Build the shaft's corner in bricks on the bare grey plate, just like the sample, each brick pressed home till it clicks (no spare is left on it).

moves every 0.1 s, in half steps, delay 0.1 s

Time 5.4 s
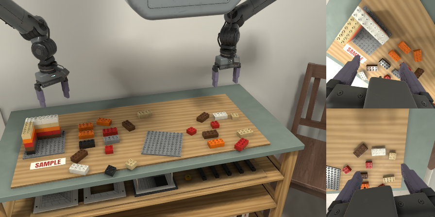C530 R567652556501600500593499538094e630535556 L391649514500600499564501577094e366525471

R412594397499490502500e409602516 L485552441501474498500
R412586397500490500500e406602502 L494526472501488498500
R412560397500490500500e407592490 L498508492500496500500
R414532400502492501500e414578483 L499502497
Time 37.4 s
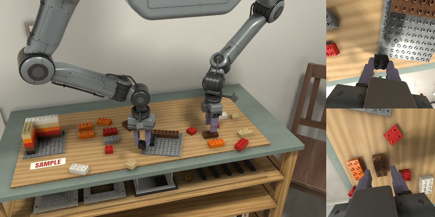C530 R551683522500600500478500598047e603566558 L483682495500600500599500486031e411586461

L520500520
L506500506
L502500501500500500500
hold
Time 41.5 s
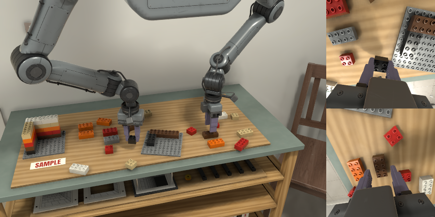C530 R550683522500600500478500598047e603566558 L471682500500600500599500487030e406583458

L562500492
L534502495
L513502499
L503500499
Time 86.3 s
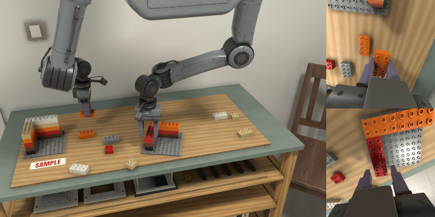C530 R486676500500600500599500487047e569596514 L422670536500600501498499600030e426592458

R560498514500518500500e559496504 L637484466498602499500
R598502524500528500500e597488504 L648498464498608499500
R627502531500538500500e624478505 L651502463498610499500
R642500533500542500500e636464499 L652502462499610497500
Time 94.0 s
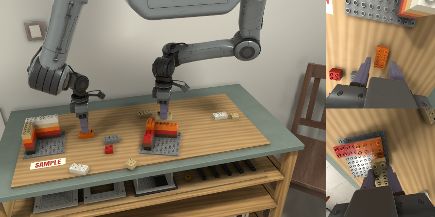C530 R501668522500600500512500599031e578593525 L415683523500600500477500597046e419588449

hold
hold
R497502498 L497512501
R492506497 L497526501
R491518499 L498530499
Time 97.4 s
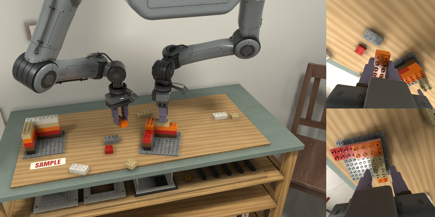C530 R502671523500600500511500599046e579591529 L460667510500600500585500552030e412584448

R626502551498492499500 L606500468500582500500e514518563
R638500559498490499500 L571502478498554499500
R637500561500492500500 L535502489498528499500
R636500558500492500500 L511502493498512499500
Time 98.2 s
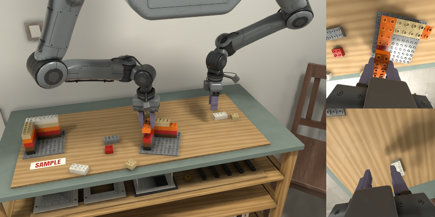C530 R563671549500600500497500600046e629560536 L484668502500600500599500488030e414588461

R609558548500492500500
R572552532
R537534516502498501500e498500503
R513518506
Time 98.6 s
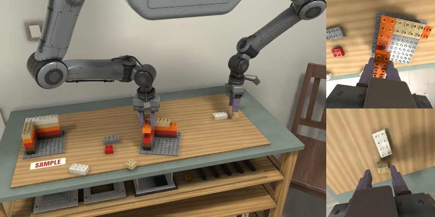C530 R582681557500600500493500600046e632558535 L484668502500600500599500488030e414588461

hold
hold
R499500497
hold
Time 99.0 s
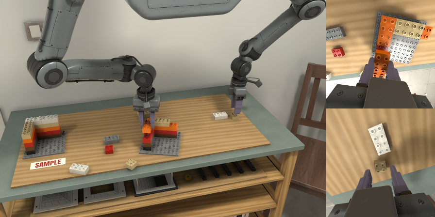C530 R584683558500600500493500600046e632558536 L484668502500600500599500488030e414588461

hold
R500514500 L501502503
R500526500500498500500 L500506504
R498530499 L500518504
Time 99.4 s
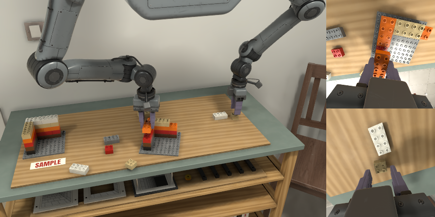C530 R584686558500600500492500600046e630559536 L484668503500600500599500488030e414588462

R500530500 L500530504
R500524500 L500530507
R500516500500500500460 L502522508
R500508500500500500460 L500512504
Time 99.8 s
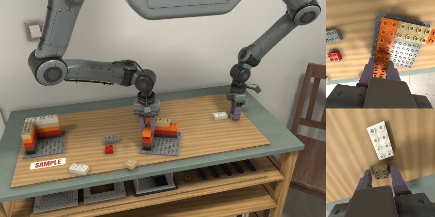C530 R584691558500600500492500600046e628562536 L484674504500600500599500488030e413588466

R499502502500500500460 L498506499
L499504497
R500500500500500500463 L504502498
L501502498
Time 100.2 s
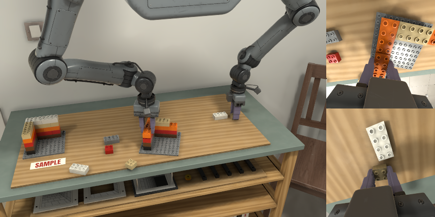C530 R584692558500600500492500600031e627563536 L484675504500600500599500488030e413588467

L497502501
R500500500 L498502499
L501504498
L499516497
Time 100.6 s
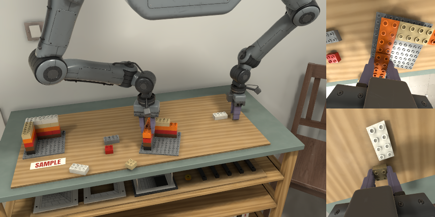C530 R584692558500600500492500600031e627563536 L484675504500600500599500488030e413588467

L496526495
L493526496
hold
hold
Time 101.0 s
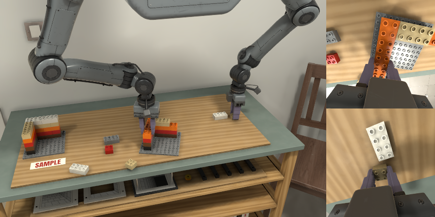C530 R584692558500600500492500600031e627563536 L484676504501600500599499488031e412587468

hold
R501490498 L498512496499500502515
R501474498 L499504497
R495444497 L500500500
R484420492500502500500
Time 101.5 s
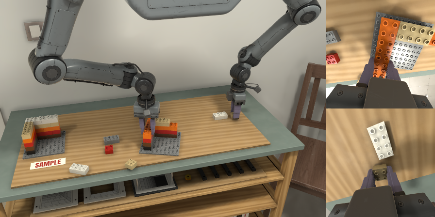C530 R584689558500600500492500600031e629561536 L484676504501600500599499488030e412587468

R456412479500504500500 L500500500
R426420463500506500500 L498496499
R400448448498508499500 L498484499e498500499
R384476441498508499500 L498474499
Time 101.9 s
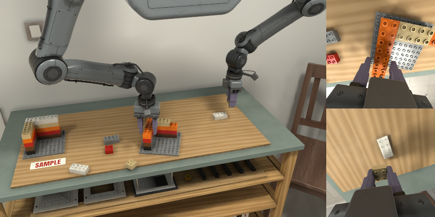C530 R572669552500600501495499600031e632557536 L484675504500600500599500488046e413588467

R376492438500510500500e435570509 L496476500
R377500436500510500500 L494484494500494500500
R378500439500508500500 L475492484500480500500
R376500438499510502500 L445498467500464500500
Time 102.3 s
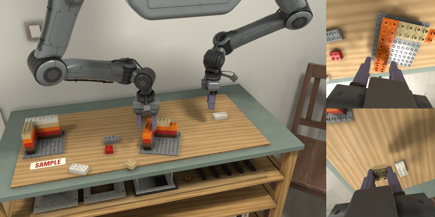C530 R545668538500600500502500600031e615574537 L483671504500600500600500492046e411587463

R377502436499510502500 L410502448500444500500
R385502439500508500500 L386502433500426500500
R402500450500506500500 L375500428500418500500e410408433
R426500463500506500500 L372500429500418500500e419402441
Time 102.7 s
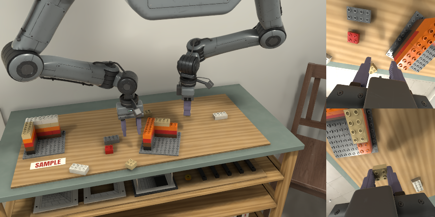C530 R522668527500600500509500600031e598585532 L465671493500600500595500531046e398576452

R460500482e457516489 L374504430500416500500e433400448
R485502490e481504500 L376514426500418500500e447408460
Re494500501 L387538435502424501500e469436474
L402558445502434501500
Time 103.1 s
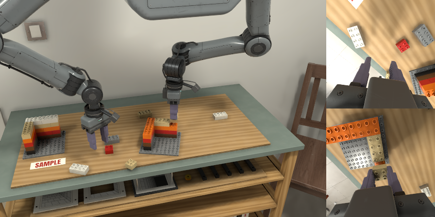C530 R511668521500600500511500599031e587590529 L437672477500600499557500582046e383555441

L435552461500456500500
L466534479500478500500
L488518493500492500500
hold
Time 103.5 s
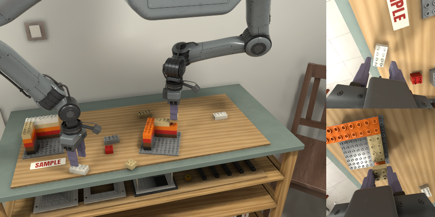C530 R511668521500600500511500599031e588590529 L421683468500600500524500597046e382552438

hold
hold
R498516499500502500500 L500512500
R497532498 L500524500
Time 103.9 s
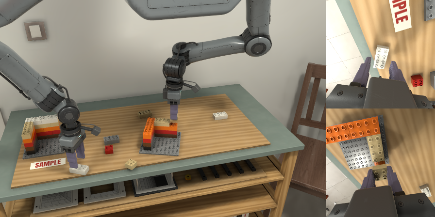C530 R511668521500600500511500599031e588590529 L421684468500600500524500597046e382552438

R496532500 L502530501
R493522500500500500500 L500530500
R497512498 L500524500
R499506497 L500516500500500500460
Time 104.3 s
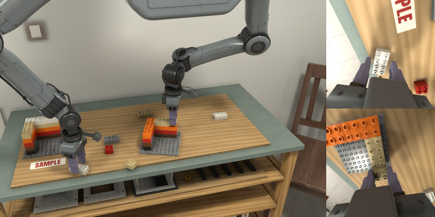C530 R510674521500600500512500599031e587589531 L421690468500600500524500597046e385557438

R503502502 L500508500500500500460
R504502505 L500502500500500500460
R502502501 L500500500
R500502496
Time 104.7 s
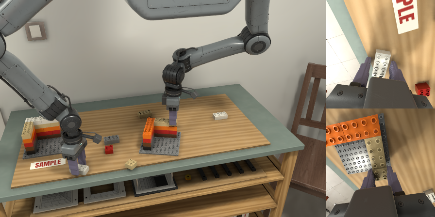C530 R510675521500600500512500599031e587589532 L421692468500600500524500597033e387559438

R499502497 L500500500500500500467
R500504500
R502512501
R504520500
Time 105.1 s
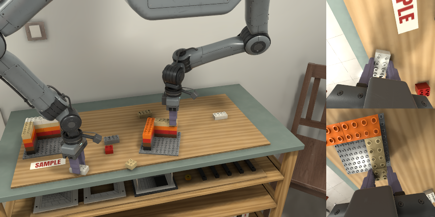C530 R510675521500600500512500599031e587589532 L421692468500600500524500597030e387558438

hold
hold
R503508499500500500516 L500488500
R500502500 L500470500
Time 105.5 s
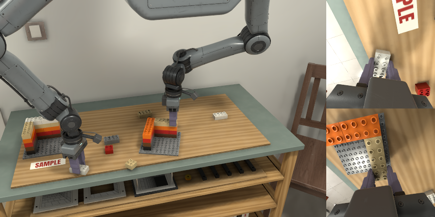C530 R510676521500600500512500599031e587589532 L421691468500600500524500597030e387559438

L502440501500502500500
R500500500 L506412506500508500500
L522402518500530500500
R500498500 L542406534500554500500
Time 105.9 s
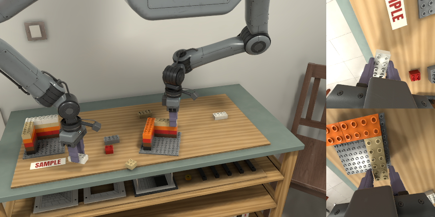C530 R510676521500600500512500599045e587589532 L422676469500600500530500596030e381549438

R502486501 L563432550500576500500
R500474500 L577460561500594500500
R502476501 L585482568500602500500e526570533
R505486503 L583494567500604500500e535582546
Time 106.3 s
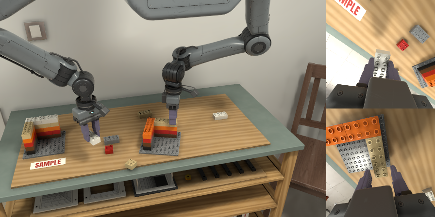C530 R510672521500600500512500599047e587589531 L437663480500600500580500560030e379549442

R523494517500496500500 L580500568500604500500e542586553
R546498532500492500500 L583502567500604500500e552588564
R577500554501486498500 L585502568500602500500e559584575
R603500570500482500500 L583500567500602500500e567578585
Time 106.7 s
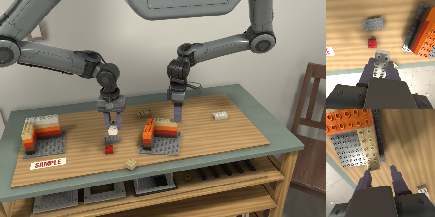C530 R517671526500600500507500600047e592588532 L455663495500600500599500484030e388567453

R615500580500478500500 L584500565500602500500e573568594
R618500582500478500500 L584502565499602502500e577556603
R615506580500478500500 L580500565499602502500
R614516577500478500500 L580500565500600500500
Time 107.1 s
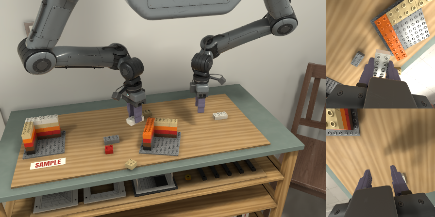C530 R543671544500600500491500600047e612574540 L474663510500600500557500418030e403582474

R606538572500480500500 L573500556500592500500
R589556561500484500500 L562500549500578500500e552494604
R557550541500490500500 L539500532499552502500e529484585
R527532522500494500500 L517500518500526500500e513486546
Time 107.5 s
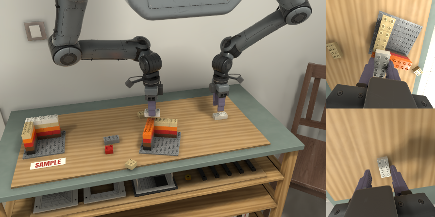C530 R565680558500600500477500597047e623564542 L489663522500600501495501400030e418585497

R510516504 L506502502498510499500e504492517
R503506499
hold
L500500500
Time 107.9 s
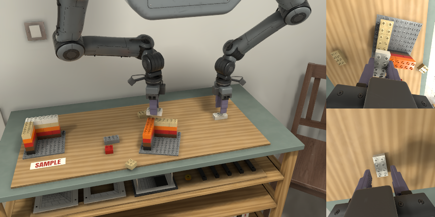C530 R567683560500600500476500597047e623564542 L490663523500600500487500401030e420583503

R498502499 L500502500
R498512499 L500516500
R500524500 L499532502
R500530500 L499532502
R500530500 L500526500
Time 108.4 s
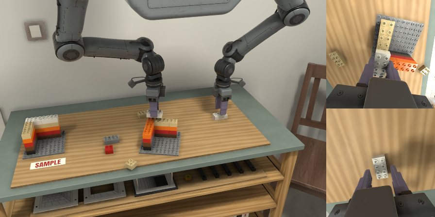C530 R567687560500600500476500597047e620566542 L490668524500600500488500401030e420583503

R500524500 L498514499
R500518500500500500460 L497502498
R500510500500500500460 L501500498
R498502499500500500460 L506500499
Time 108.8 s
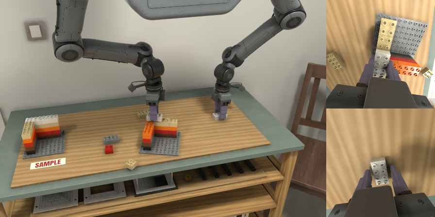C530 R567692560500600500476500597047e618568541 L490670523500600500488500401030e419583502

L503500502
R503500499500500500465 L500500504
L496502502
L494504498
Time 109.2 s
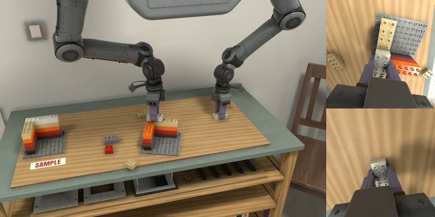C530 R567692560500600500476500597031e618568541 L491670524500600500488500401030e420583502

L493514496
L493526496
L493528496
hold
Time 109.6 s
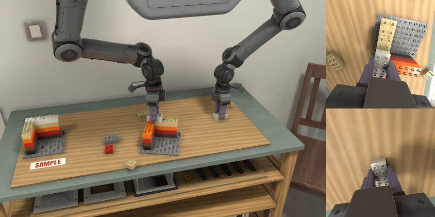C530 R567692560500600500476500597031e618568541 L490671524501600500488500401031e419583502

hold
L497510498501498503515
R500498500 L498502499
R500488500
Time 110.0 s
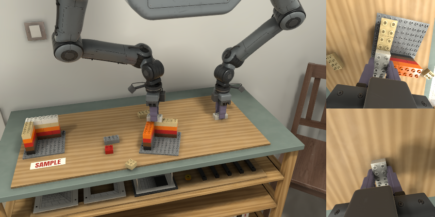C530 R567692560500600500476500597031e618568541 L490671524500600500488500401030e419583502

R498474499 L500500500
R495446497
R485420490500502500500e530462509 L500496500500500500500
R459406474500508500500 L500484500
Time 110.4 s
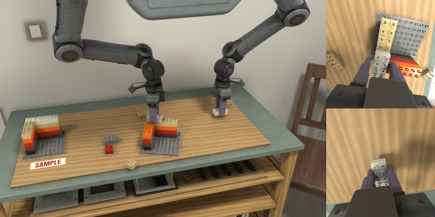C530 R566680559500600500476500597031e623563542 L490671524500600500488500401046e419583502

R431408456500512500500 L499470502
R406428438498516499500 L498468503500498500500
R390450430498520499500 L494474513500494500500
R382476425500520500500 L483484546500484500500
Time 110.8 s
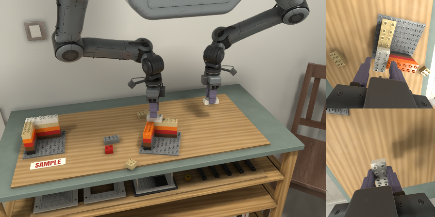C530 R547664547500600500488500599031e618567543 L490665525500600500491500400046e419583502

R382494425500520500500e402572497 L474500583500472500500
R383500426500520500500 L464522612499462502500
R387500431500520500500 L457544631500454500500
R399500436500518500500 L459568628500454500500
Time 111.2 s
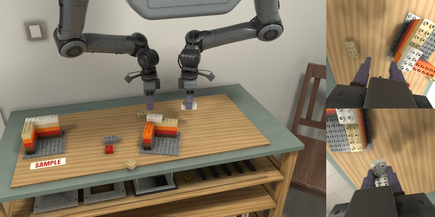C530 R524663532500600500502500600031e601579542 L484668545500600500514500401046e420581507

R415500444500514500500 L464580612500460500500
R447500464500510500500 L478564576503474499500
R476502482 L489536540503488499500
R493502493 L496516514
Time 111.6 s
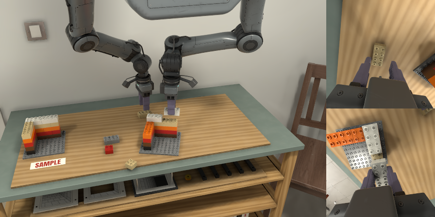C530 R508663522500600501511499599031e581588536 L477682565500600499538500408046e429579515

R498500499 L500504504
L500502500
hold
L501500498500498500500
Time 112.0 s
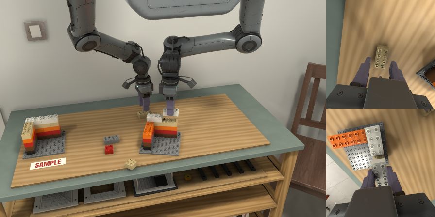C530 R507663522500600500511500599031e580589535 L477683566500600500539500408046e431579516

hold
R502500501 L500500500
R502500501500502500500
hold
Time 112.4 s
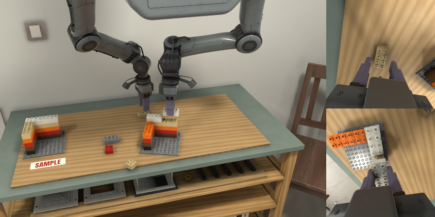C530 R508663522500600500512500599031e580589535 L477683566500600500540500408046e431579516

hold
R498502499 L502512501
R497506498 L503526499
R498518499 L502530497
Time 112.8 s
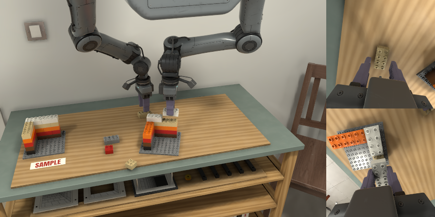C530 R507664522500600500512500599031e580589535 L477686566500600500540500408046e433580516

R497530501 L499530497
R494530501 L500524500
R492522502 L502516501500500500460
R497512498 L497510501500500500460
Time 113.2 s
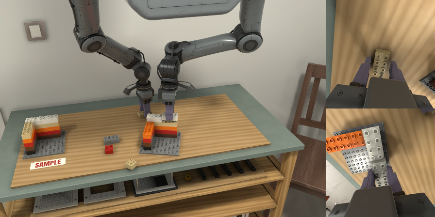C530 R506669522500600500512500599031e581588536 L477691566500600500540500408046e436580517

R500506496 L500504500500500500460
R503504499
R502504501 L501500498500500500460
R501504498 L500500500500500500469
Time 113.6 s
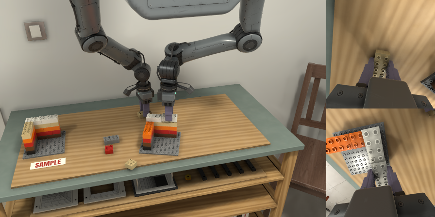C530 R506670522500600500512500599031e580588536 L477692566500600500540500408031e437580517

R500504496
R501504498
R502506501
R504518500
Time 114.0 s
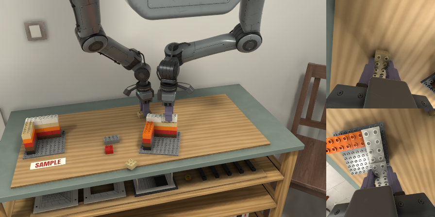C530 R506670522500600500512500599031e580588536 L477692566500600500540500408030e437580517

R507528500
R508530498
hold
hold
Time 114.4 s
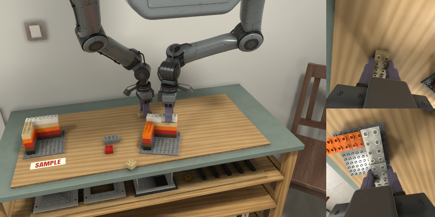C530 R506672522499600500512500599032e581588537 L477692566500600500540500408030e437580517

hold
R506508499
R503498499
R501496498
R498494499
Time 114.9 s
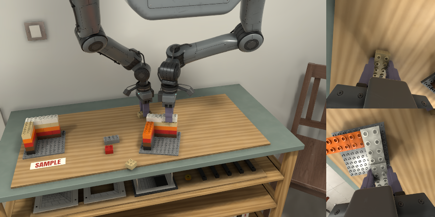C530 R506671522500600500512500599031e581588536 L477692566500600500540500408030e436580517

R497498501
R496504500
R497506501
R501504503
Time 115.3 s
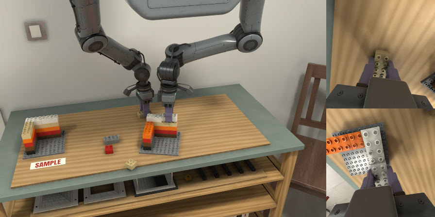C530 R506672522500600500512500599031e580588536 L477692566500600500540500408030e437580517

R503502499
R502502497500500500500
R501502498
R501502503
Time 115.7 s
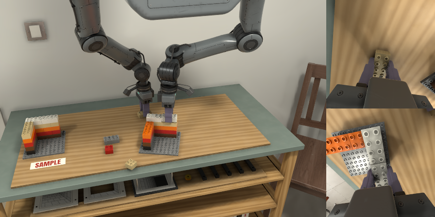C530 R506672522500600501512500599031e581588536 L477692566500600500540500408030e437580517

R500502500
R499502497
R501506498
R503510499
